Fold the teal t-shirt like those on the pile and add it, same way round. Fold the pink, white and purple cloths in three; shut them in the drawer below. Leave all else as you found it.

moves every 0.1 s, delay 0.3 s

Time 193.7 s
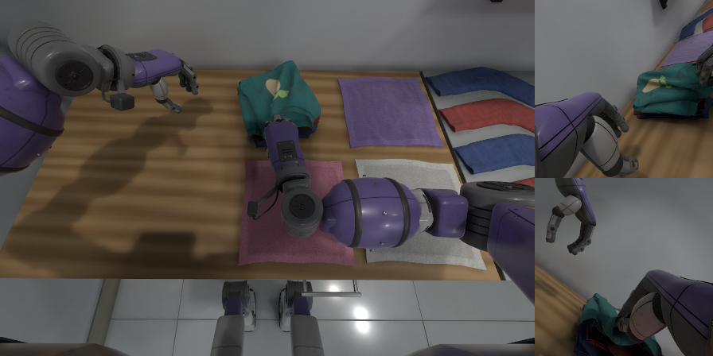C565 R504607324489569571490428569000t514545621i517556625m503555624r487551622e587581267 L456594339509599514446517418040t515481625i521426626m504426626r487425622e390563256 E500566

R500489502500498507500e506494502
R500489501500498508500e506495501
R500491500501498509500
R500492501501498509500
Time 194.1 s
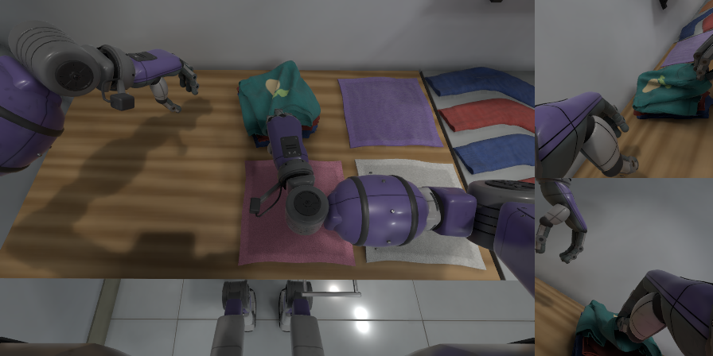C565 R504603325482568571495427568000t514545621i517556625m503555624r487551622e589580267 L456594339509599514446517418040t515481625i521426626m504426626r487425622e390563256 E500566

R499496500501498508500
R499498500501498508500
R499500500501499508500
R500500500501499508500
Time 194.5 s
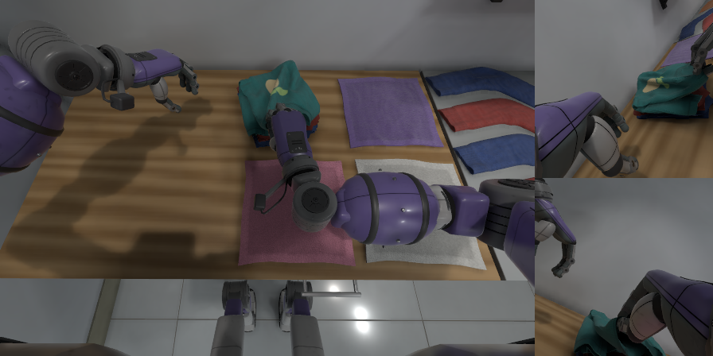C565 R503599325472564571502426567000t514545621i517556625m503555624r487551622e591578267 L456594339509599514446517418040t515481625i521426626m504426626r487425622e390563256 E500566

R499500498500499507500
R499500498500499506500
R499500498500500505500
R499501498500500504500
